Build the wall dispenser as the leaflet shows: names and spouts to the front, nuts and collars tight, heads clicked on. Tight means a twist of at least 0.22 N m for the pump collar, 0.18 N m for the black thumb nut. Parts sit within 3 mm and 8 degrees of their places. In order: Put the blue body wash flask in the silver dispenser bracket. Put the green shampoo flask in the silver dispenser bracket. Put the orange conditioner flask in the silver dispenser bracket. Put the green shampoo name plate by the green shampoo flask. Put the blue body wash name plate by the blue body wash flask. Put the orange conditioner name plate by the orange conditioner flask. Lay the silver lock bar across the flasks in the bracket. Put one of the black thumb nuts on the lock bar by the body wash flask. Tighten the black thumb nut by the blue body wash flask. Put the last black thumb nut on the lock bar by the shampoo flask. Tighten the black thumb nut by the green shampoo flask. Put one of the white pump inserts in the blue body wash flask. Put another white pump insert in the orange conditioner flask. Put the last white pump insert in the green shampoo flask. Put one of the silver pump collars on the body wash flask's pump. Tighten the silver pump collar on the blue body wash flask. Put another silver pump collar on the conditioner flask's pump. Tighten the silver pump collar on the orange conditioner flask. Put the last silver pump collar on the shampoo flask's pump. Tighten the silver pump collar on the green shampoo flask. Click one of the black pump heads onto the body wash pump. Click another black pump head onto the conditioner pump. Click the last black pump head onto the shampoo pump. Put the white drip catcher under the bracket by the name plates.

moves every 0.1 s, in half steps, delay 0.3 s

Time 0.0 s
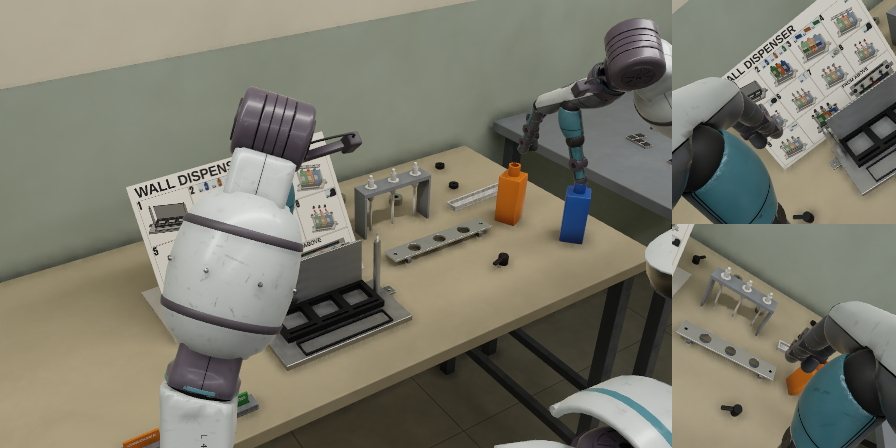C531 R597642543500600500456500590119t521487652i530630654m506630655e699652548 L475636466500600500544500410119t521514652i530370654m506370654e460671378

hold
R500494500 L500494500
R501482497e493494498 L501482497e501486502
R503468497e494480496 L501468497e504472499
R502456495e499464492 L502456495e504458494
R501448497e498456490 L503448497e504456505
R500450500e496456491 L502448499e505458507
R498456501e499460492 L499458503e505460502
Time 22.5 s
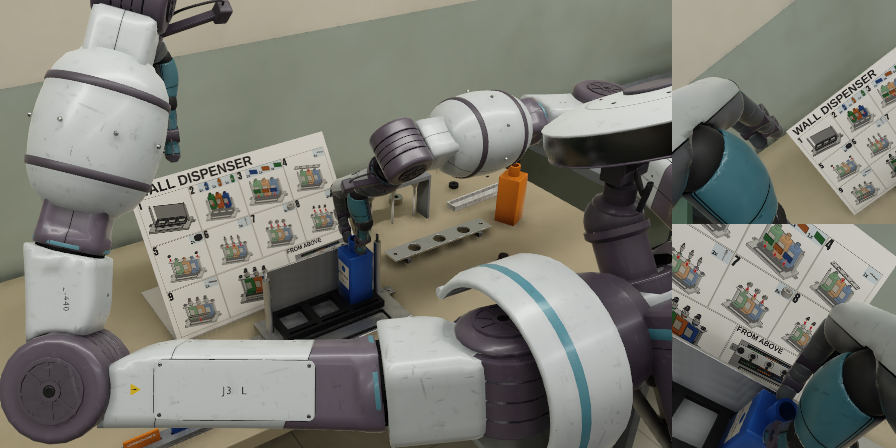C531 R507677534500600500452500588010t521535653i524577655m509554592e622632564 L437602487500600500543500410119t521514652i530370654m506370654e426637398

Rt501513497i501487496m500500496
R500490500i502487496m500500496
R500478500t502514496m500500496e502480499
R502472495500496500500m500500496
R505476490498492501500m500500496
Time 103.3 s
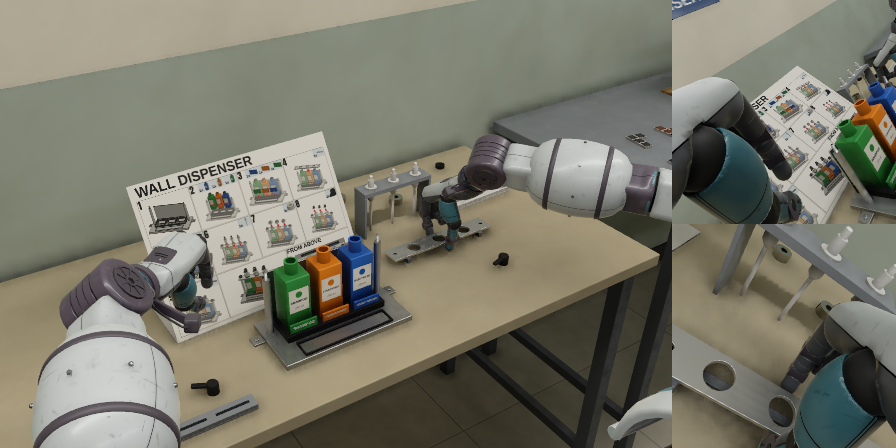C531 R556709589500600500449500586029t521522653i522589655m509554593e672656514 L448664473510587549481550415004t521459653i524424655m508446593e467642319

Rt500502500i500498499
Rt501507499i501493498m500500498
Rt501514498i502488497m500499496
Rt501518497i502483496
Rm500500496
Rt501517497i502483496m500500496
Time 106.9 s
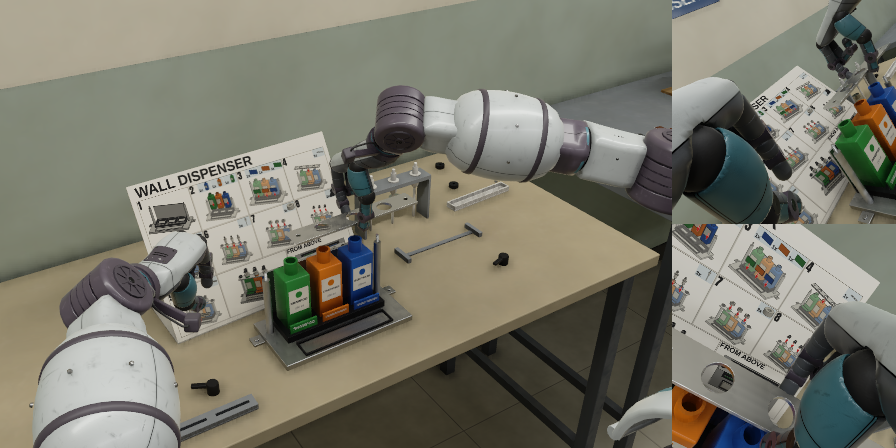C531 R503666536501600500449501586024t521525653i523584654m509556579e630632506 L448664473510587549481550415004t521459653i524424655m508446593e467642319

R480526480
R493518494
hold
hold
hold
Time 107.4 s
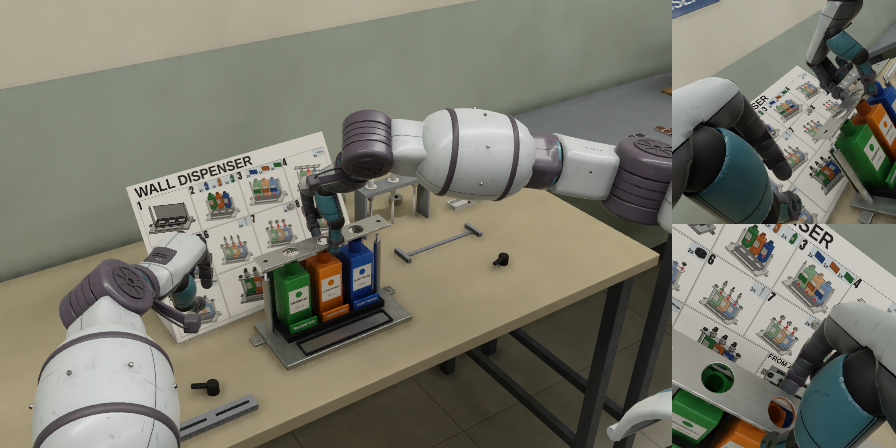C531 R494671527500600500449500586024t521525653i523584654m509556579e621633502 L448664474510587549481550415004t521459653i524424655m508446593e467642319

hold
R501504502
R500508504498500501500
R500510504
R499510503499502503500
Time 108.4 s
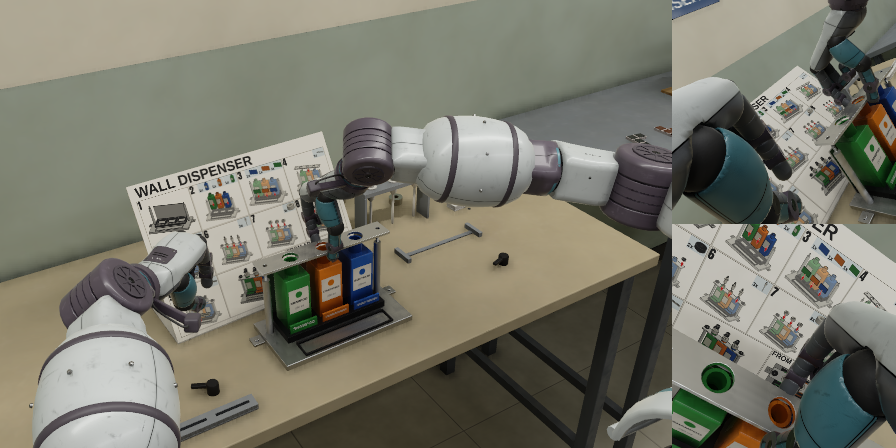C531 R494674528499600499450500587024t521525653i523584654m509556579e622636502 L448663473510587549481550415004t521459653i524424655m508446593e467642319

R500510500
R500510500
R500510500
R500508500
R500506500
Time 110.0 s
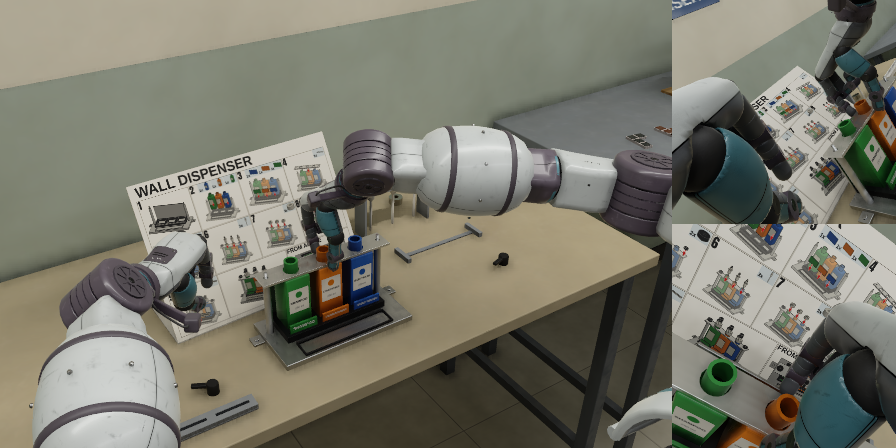C531 R493679528499600499450500587027t521523653i523586654m509556579e622638502 L448663473510587549481550415004t521459653i524424655m508446593e467642319

Rt500497500i499509500m500500507
Rt500501500i500503500m500500507
Rm500499506
R500498500i500499500m500499505
R500486500m500499503
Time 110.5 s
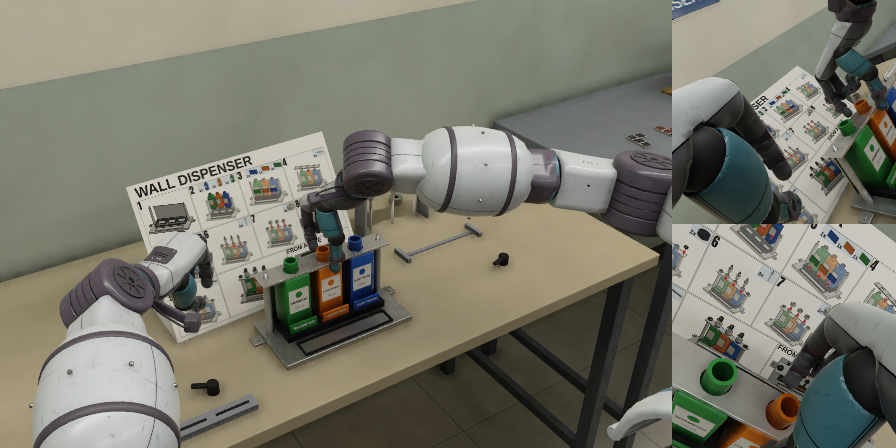C531 R493679528499600499450500587039t521518653i521598654m509555587e622638502 L448663473510587549481550415004t521459653i524424655m508446593e467642319

R500472500m500500502
R500460500
R500454500e499472498
R500460500e499472498
R500470500e499480498
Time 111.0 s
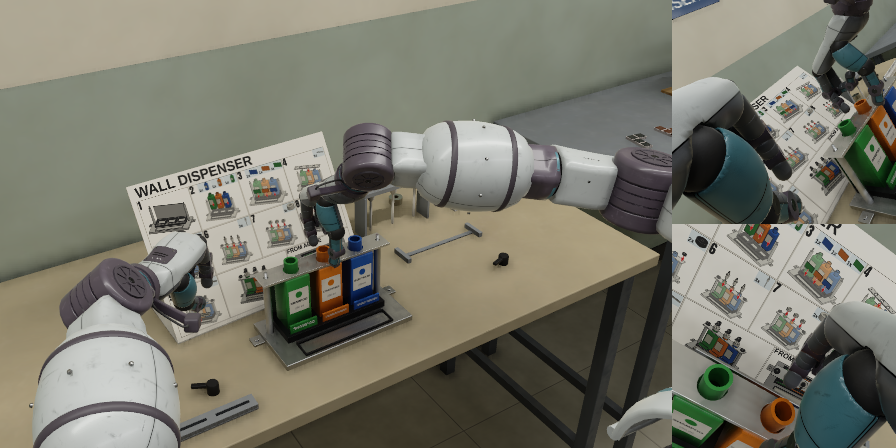C531 R493672528499600499450500587037t521519653i521597654m509554593e621636502 L448663473510587549481550415004t521459653i524424655m508446593e467642319

R500488500
hold
R500500500
hold
hold
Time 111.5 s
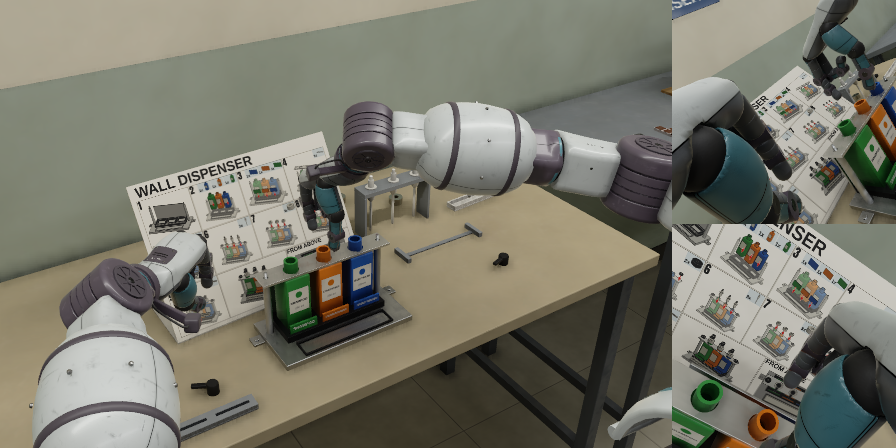C531 R493667528499600499450500587037t521519653i521597654m509554593e621632502 L448664473510587549481550415004t521459653i524424655m508446593e467642319

Rt500496501i500505501
Rt500487502i500515502
Rt500477501i500521501
Rt500474498i500525497
Rt501481497
Ri501509497
Rt500496499
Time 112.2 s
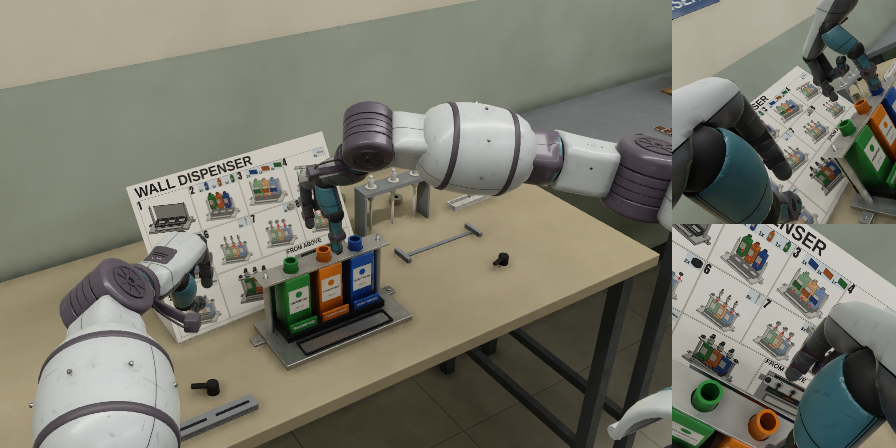C531 R493667528499600499450500587065t521500655i521617656m509554593e621632502 L448663473510587549481550415004t521459653i524424655m508446593e467642319

hold
Ri500501500
Rt500503501i500489502 L508500493
Rt500507501i500485502 L522500479
R508498505500498500500t500510501i500484501 L539500462
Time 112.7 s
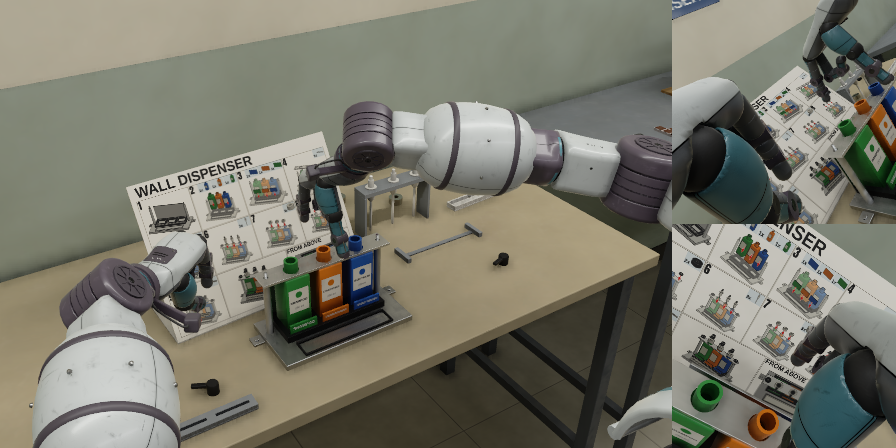C531 R493667528499600499450500587085t522486652i522629652m509554593e621632502 L448663473510587549481550415004t521459653i524424655m508446593e467642319

R522496513500496500500t500510500i500489500 L556500444
R542492525500494500500t499510500i499490500 L572500432
R561490537500490500500t500510500i500490495 L583500421e538448409
R576488548500488500500t500511500i501489489e581500533 L590500416e546450408
R588486556500486500500t500510499i502490484e590500534 L590500416
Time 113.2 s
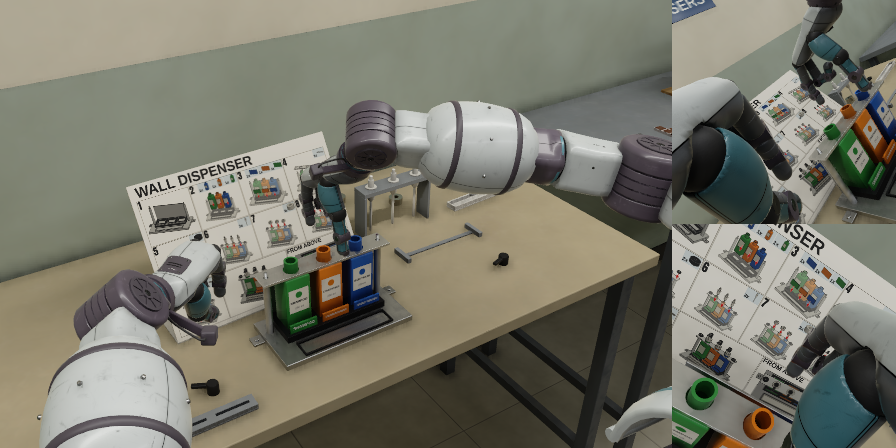C531 R496667529499600499448500585064t522498653i522610654m509554593e626632504 L457664464510587549482550415004t521459653i524424655m508446593e472634304

R594484561500484500500t500510494i502491486e598502531 L589500415
R596488562500484500500t502511486i502491492e598508527 L589502415
R596488560500484500500t503511482i501497497e594506522 L583502421
R594488561497484499500t501509486i500497499e586502517 L572502430
R585488555497486499500t500508493i500498500 L558502444497502499500
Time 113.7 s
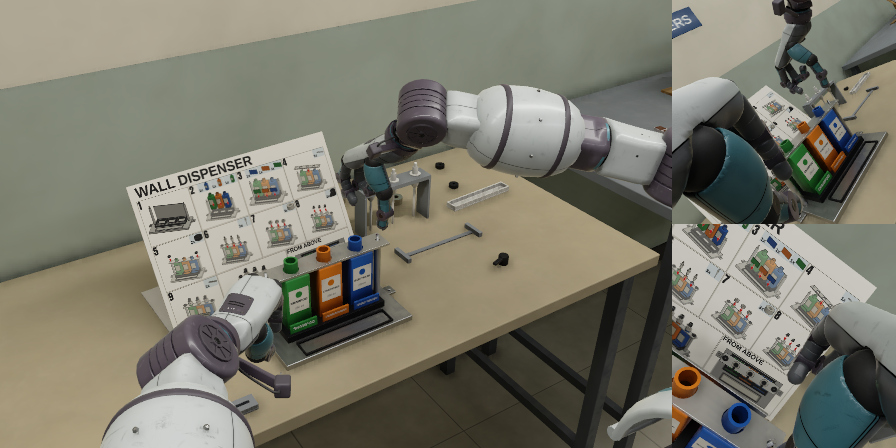C531 R521663545499600501437499577035t523517647i525590636m509554593e650633513 L484664439510586549482550415004t521459653i524424655m508446593e487620280

R574490549500488500500t500503498 L541500461
R557494538500490500500i500498500 L524502478
R540494527499492498500i500499500
R523496515t500501500
R509498507t500503499i500497499m500500499 L498500501
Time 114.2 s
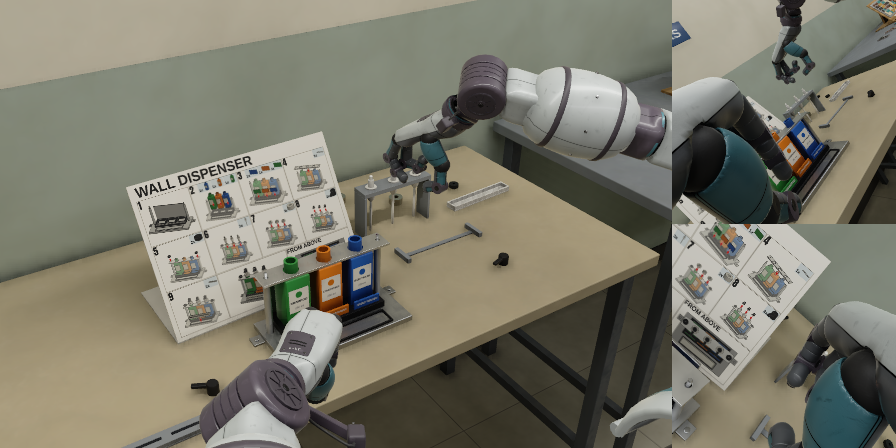C531 R542660558499600501428499569023t524527633i525587635m509554593e670635516 L498664426510587549482550415004t521459653i524424655m508446593e499615267

Rt500501500i500500499m499500500
Rt500501500i500499500m499500500
Rt500501501i500501501m500500501
Rt500501500 B503501500
Ri500501500 B511504500
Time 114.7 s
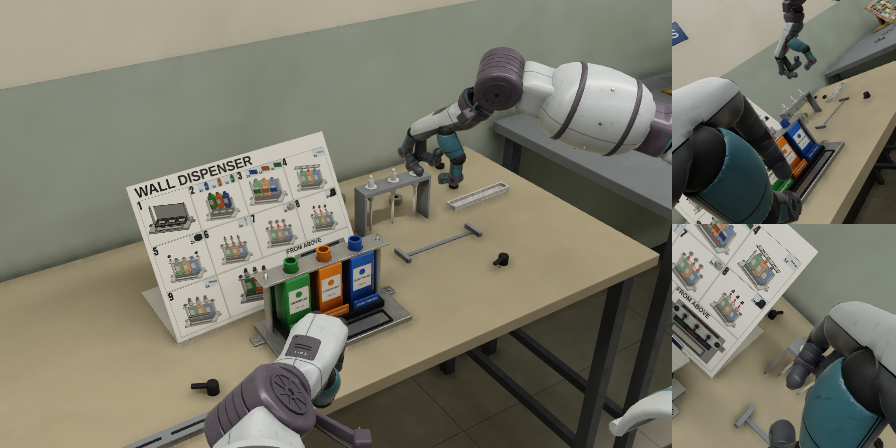C531 R546659561500600500426500567020t524529633i525585635m508554593e672635516 L498664426510587548481550415004t521459653i524424655m508446593e499615267

B522508500
B534513500
B544517500
B551519500
B557521500
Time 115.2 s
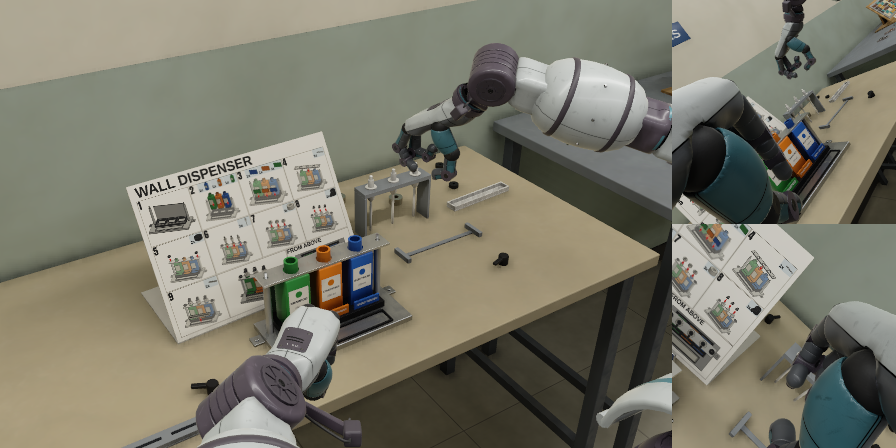C531 R538659568499600500426499567020t524530633i525586635m508554593e666635522 L490663433510587549481550415004t521459653i524424655m508446593e492615273

B560523500
B560523500
B559522500
B555520500
B548518500
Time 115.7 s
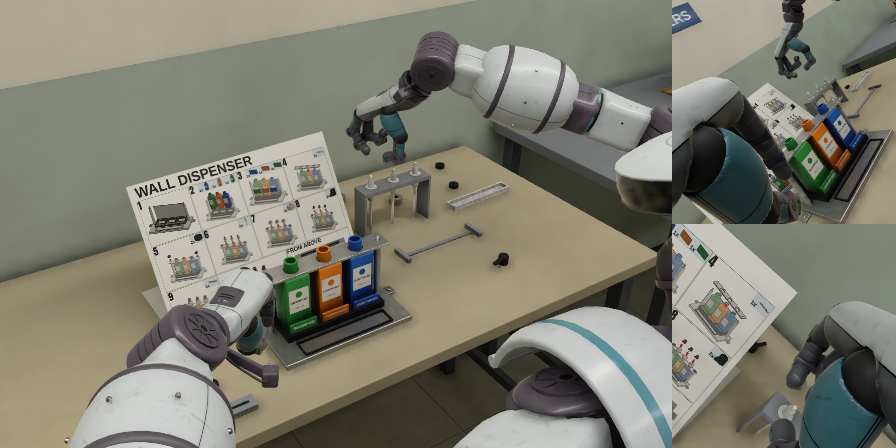C531 R516659589500600500426500568020t524530633i525586635m508554593e642635545 L468664455510587548481549415004t521459653i524424655m508446593e469615296

B540515500
B530512500
B519507500
hold
hold
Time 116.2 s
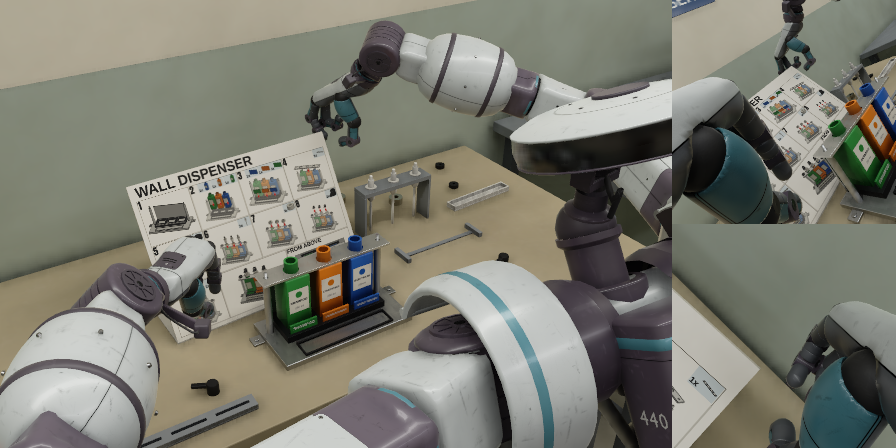C531 R496660608500600500426500568020t524530633i525586635m508554593e623635563 L449664473511587548482549415004t521459653i524424655m508446593e450615314

R507494495501500502500
hold
hold
hold
hold
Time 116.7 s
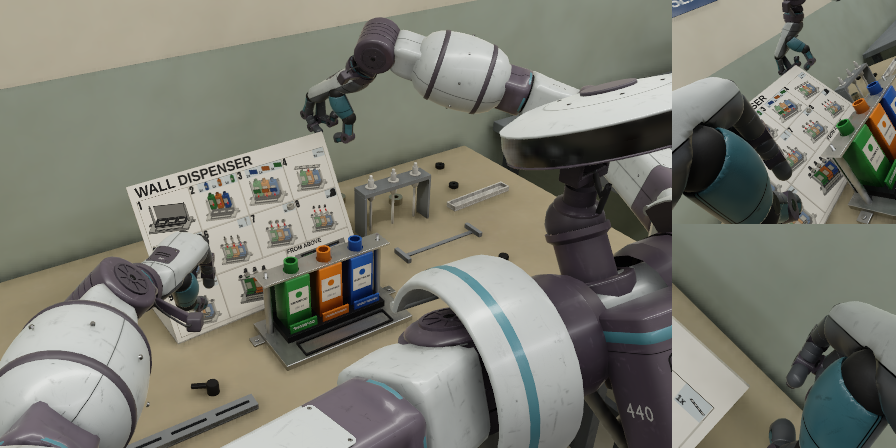C531 R496659608499600500426499567020t524530633i525586635m508554593e622635564 L449663473510587549481550415004t521459653i524424655m508446593e449615315

hold
hold
hold
R515502511500498500500
R534500521500496500500
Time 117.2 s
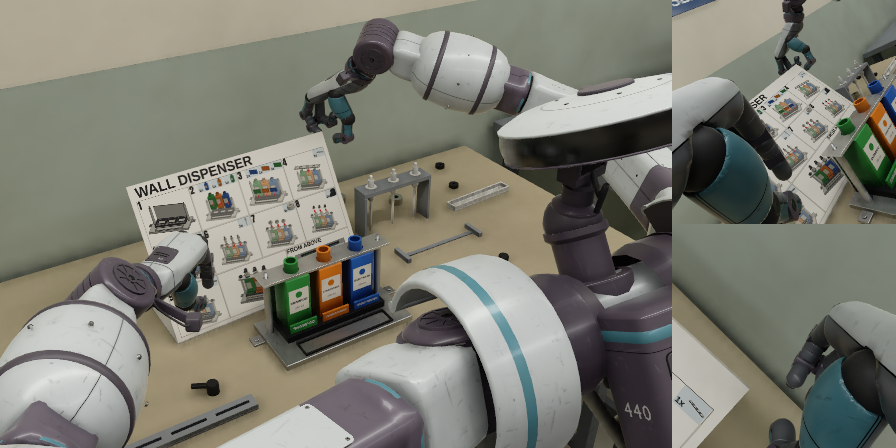C531 R496659608499600500426499567020t524530633i525586635m508554593e622635564 L448664474510587548481550415004t521459653i524424655m508446593e448615315

R558500536500492500500
R575500544500490500500
R589502554498488501500e563508497
R596502560498488501500e567502496
R601500562500486500500e564504495
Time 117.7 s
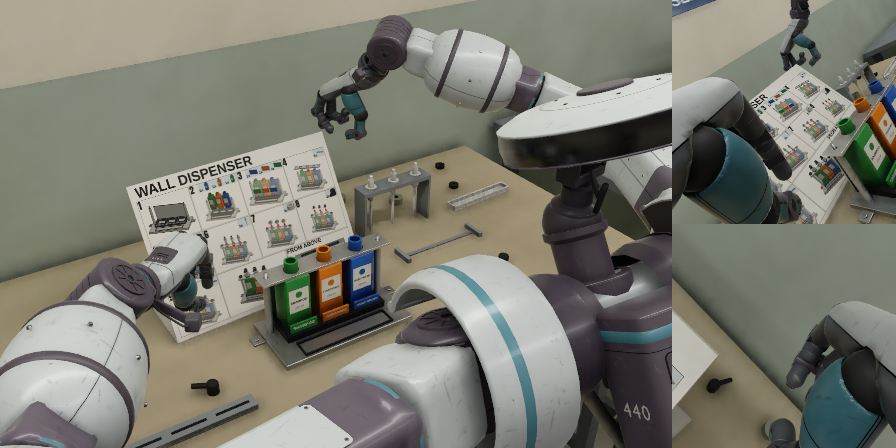C531 R509659617499600500422499563020t524530633i525586635m508554593e631637564 L448664474510587548481550415004t521459653i524424655m508446593e448615315

R601502562499486498500e555506494
R601504562500486500500e553506493
R601514562498486501500
R595534558497486499500
R586554553499486498500
